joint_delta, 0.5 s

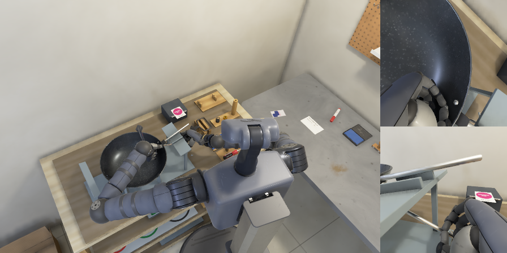R joints 43 27 -78 100 -2 -33 99, 517 84 90, 12 67 -73, 95 14 28, 0, tips 18 42 105, 19 56 107, 7 45 63, -11 43 56, -22 42 51. L joints 28 65 -41 125 58 -65 137, 476 208 166, 27 -80 -53, -34 -60 73, 0, tips 17 -36 106, 19 -54 108, 7 -45 66, -10 -42 59, -22 -41 53. Torso joints 729. Base. Camera -417 386 1478, 58 -22 -78, -33 -94 2

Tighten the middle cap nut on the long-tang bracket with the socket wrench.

R302435649480119528599500t504523484i509470468r501499499l500500500 L500500500500498499501500t500499500i501504497r500500500l500500500 B500500500
